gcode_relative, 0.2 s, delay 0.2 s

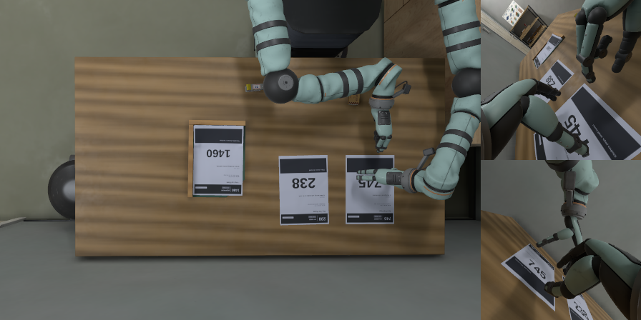R 560 110 72, 56 0 -83, 83 0 56, 18, tips 13 18 104, 13 61 105, 6 37 62. L 648 109 65, 0 0 -100, 0 100 0, 81, tips 13 11 103, 18 -89 104, 3 -89 105. Base. Camera 599 -307 1313, 1 2 -100, 0 100 2

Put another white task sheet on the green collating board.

T1 G91 G1 X3.3 Y-0.6 Z-2.6 A-0.1 B-1.4 C0.0 S18.4
T2 G91 G1 X-0.2 Y-0.3 Z-19.4 A-0.1 B0.1 C0.5 S80.6
